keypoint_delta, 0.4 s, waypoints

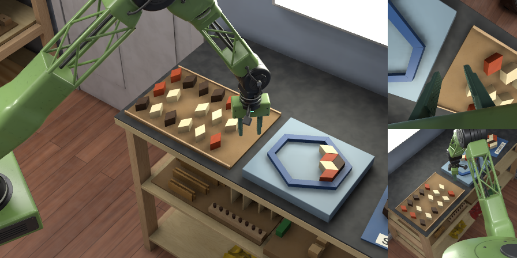R 118 1397 1383, 1 100 0, -100 1 -7, 45. Base. Camera 1485, -3 70 71, 100 4 0

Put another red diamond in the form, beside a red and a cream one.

R406530524499501491499500509 B500500500
